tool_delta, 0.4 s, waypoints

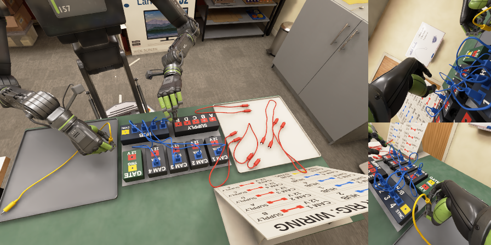R -226 549 280, 38 89 25, 59 -3 -80, 2, tips 18 33 107, 21 55 109, 7 45 63, -10 43 56, -22 42 51. L -15 466 339, 28 65 -71, 33 63 70, 12, tips 15 -27 124, 15 -66 125, 6 -43 74, -10 -41 66, -21 -39 59. Base. Camera 625, 4 82 56, 100 -5 0

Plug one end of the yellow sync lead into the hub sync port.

R534491512484515526498t501508495i500488492m500500500r500500500l500500500 L500500500500500500501t500500500i500500500m500500500r500500499l501501499 B500500500
